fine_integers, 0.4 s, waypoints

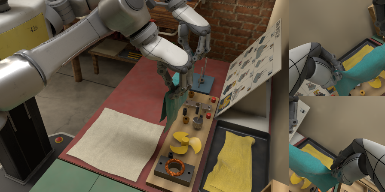R 656 -62 288, 3 5 -100, 100 3 4, 0, tips 18 49 132, 25 60 135, 6 57 134, -11 54 131. L 656 108 288, 3 -5 -100, -100 8 -3, 0, tips 19 -51 132, 28 -61 135, 7 -61 135, -11 -55 132. Base. Camera 784 -562 677, -30 72 -63, 92 39 1
65568,-6227,28816,-21732,-22492,-988,0,1841,4868,13210,2497,6042,13526,608,5722,13394,-1096,5444,13147,65612,10761,28757,21166,-23000,941,0,1878,-5064,13163,2849,-6147,13538,697,-6119,13519,-1103,-5534,13156,0,0,0

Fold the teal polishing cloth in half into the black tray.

69817,-6925,28725,-21747,-22494,-1019,0,2115,7514,11825,2128,4162,12694,580,4938,12998,-1099,5530,13149,69942,10074,28759,21332,-22865,993,0,2176,-7542,11839,2155,-4284,12715,633,-5110,13058,-1105,-5529,13157,-34,28,3
